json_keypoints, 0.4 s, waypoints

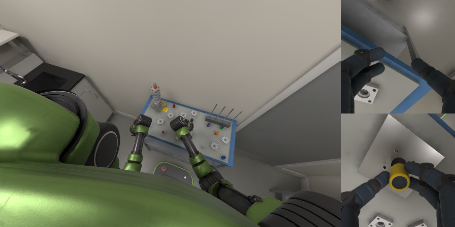R 411 22 79, 0 0 -100, -64 77 0, 17, tips 0 -18 145, 12 16 146, -12 16 146. L 284 340 58, 0 0 -100, -50 87 0, 35, tips 0 27 145, 12 -25 147, -12 -25 147. Base. Camera 94 24 910, 46 17 -87, 34 -94 0
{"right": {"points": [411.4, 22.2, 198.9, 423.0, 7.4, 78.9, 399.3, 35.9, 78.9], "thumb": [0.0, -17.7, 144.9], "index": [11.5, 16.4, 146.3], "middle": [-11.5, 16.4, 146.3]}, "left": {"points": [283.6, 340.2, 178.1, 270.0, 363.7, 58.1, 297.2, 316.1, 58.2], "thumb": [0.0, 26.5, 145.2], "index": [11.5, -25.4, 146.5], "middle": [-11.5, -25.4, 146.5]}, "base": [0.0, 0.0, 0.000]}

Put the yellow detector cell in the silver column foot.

{"right": {"points": [411.7, 22.2, 186.8, 418.7, 12.8, 66.8, 404.2, 30.3, 66.7], "thumb": [0.0, -10.9, 142.6], "index": [11.5, 9.9, 144.4], "middle": [-11.5, 9.9, 144.4]}, "left": {"points": [283.4, 339.4, 179.0, 269.4, 363.5, 59.0, 297.5, 315.7, 58.9], "thumb": [0.0, 26.6, 144.8], "index": [11.5, -25.4, 147.2], "middle": [-11.5, -25.4, 147.2]}, "base": [0.1, 0.1, 0.000]}
